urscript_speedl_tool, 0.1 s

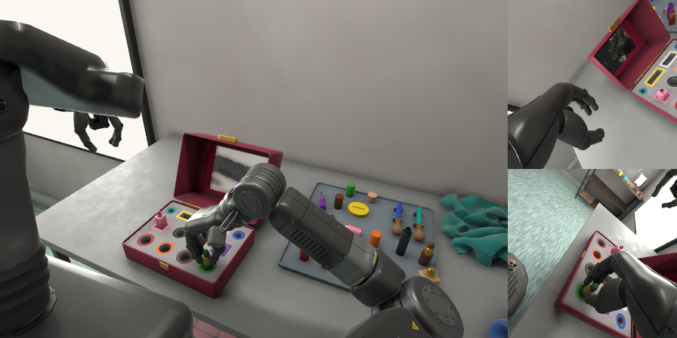R -96 485 436, -3 100 0, -89 -3 45, 9, tips 14 34 124, 24 57 126, 6 58 125, -10 42 56, -22 42 51. L -354 335 647, 1 100 0, -72 1 -69, 32, tips 15 -23 125, 24 -71 125, 6 -70 125, -10 -40 66, -22 -39 60. Base. Camera 559, 0 53 85, 100 0 0

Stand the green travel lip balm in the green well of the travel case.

speedl(in_tool([-0.001, -0.002, -0.004, 0.00, 0.00, 0.00]), a=5) # right
rq_move(228) # right
set_thumb([-0.001, -0.021, 0.005]) # right
set_index([0.001, 0.020, 0.004]) # right
set_middle([0.000, 0.012, 0.006]) # right
set_ring([0.000, 0.000, 0.000]) # right
set_little([0.000, 0.000, 0.000]) # right
speedl(in_tool([0.000, 0.000, 0.000, 0.00, 0.00, 0.00]), a=5) # left
rq_move(170) # left
set_thumb([0.000, 0.000, 0.000]) # left
set_index([0.000, 0.000, 0.000]) # left
set_middle([0.000, 0.000, 0.000]) # left
set_ring([0.000, 0.000, 0.000]) # left
set_little([0.000, 0.000, 0.000]) # left
set_base([0.000, 0.000, 0.00])
